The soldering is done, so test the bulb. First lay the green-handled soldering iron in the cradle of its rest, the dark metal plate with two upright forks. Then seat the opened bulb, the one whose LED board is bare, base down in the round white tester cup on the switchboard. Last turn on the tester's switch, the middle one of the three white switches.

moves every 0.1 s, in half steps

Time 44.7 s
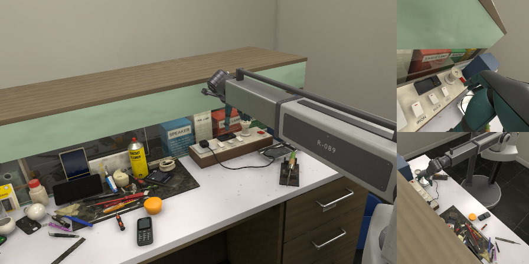C526 R529621517500600499568501574093t515490622i521604619m504605623r487606619l472601599e524571472

hold
hold
hold
hold
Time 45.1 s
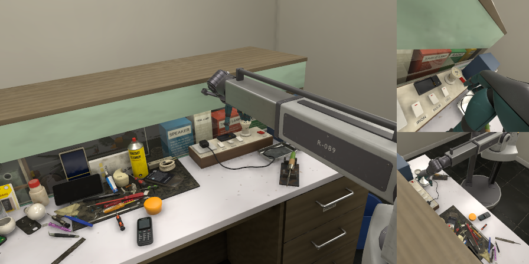C526 R529621517500600499568501574093t515490622i521604619m504605623r487606619l472601598e524571472

hold
hold
hold
hold
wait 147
done
